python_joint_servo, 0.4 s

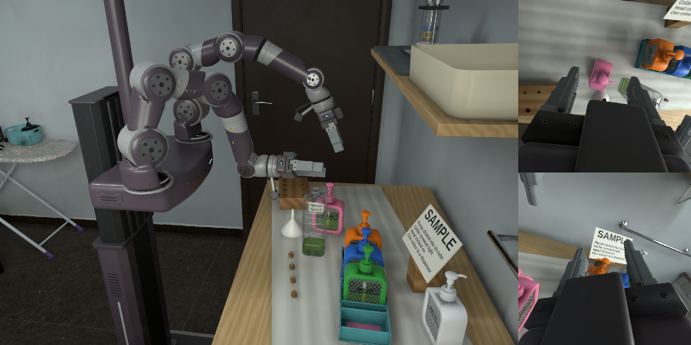R joints -45 18 73 73 53 -81 -47, 505 6 287, 99 -13 1, -11 -81 57, 56. L joints -3 -1 64 54 5 39 0, 557 151 317, 38 -8 -92, -1 -100 8, 72. Torso joints 848. Base. Camera 518 -1069 742, -16 90 -40, 99 17 -3
right.servo_j([-0.785, 0.308, 1.275, 1.280, 0.929, -1.417, -0.829])
right.gripper.move(0.056)
left.servo_j([-0.050, -0.014, 1.122, 0.949, 0.096, 0.688, -0.003])
left.gripper.move(0.072)
torso.move(0.848)
base.move(0.000, 0.000, 0.000)

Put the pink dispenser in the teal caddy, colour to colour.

right.servo_j([-0.931, 0.415, 1.206, 1.169, 1.092, -1.137, -0.675])
left.servo_j([-0.019, 0.016, 1.098, 0.947, -0.013, 0.729, 0.030])
